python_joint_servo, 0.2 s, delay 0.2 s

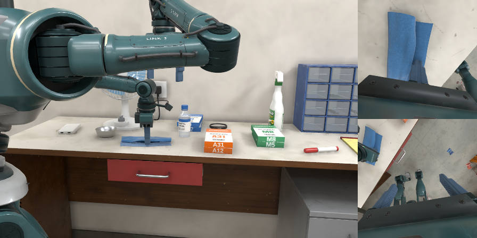R joints 92 43 -63 114 -76 115 -105, 380 -172 395, 0 0 -100, 0 -100 0, 110. L joints 74 17 -89 78 72 -84 19, 508 57 123, 5 6 -100, -69 -72 -8, 0. Torso joints 375. Base. Camera -247 -827 469, 71 67 -22, 69 -72 1
right.servo_j([1.605, 0.750, -1.106, 1.992, -1.333, 2.002, -1.841])
right.gripper.move(0.110)
left.servo_j([1.290, 0.293, -1.561, 1.364, 1.248, -1.472, 0.328])
left.gripper.move(0.000)
torso.move(0.375)
base.move(0.000, 0.000, 0.000)

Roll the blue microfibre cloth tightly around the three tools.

right.servo_j([1.605, 0.750, -1.107, 1.991, -1.333, 2.002, -1.842])
left.servo_j([1.284, 0.292, -1.563, 1.359, 1.244, -1.465, 0.325])
left.gripper.move(0.026)
